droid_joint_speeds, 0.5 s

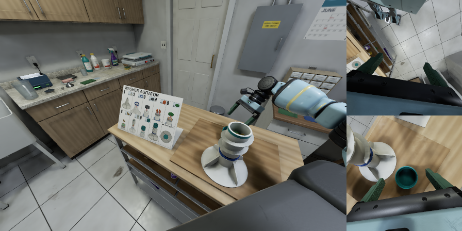R joints 93 69 -82 66 117 -88 92, 477 -496 169, 5 49 -87, 99 -10 0, 110. L joints 11 123 43 127 -37 98 -126, 227 286 424, 0 0 -100, 0 100 0, 110. Torso joints 505. Base. Head -17 37. Camera 113 -26 564, 76 -24 -60, -30 -96 0

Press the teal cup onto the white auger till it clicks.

[-0.21, -0.03, -0.01, -0.05, 0.02, 0.18, -0.13, 0.00, 0.00, 0.00, 0.00, 0.00, 0.00, 0.00, 0.00, 0.00, 0.000, 0.000, 0.000, 0.000, 0.00, 0.00]
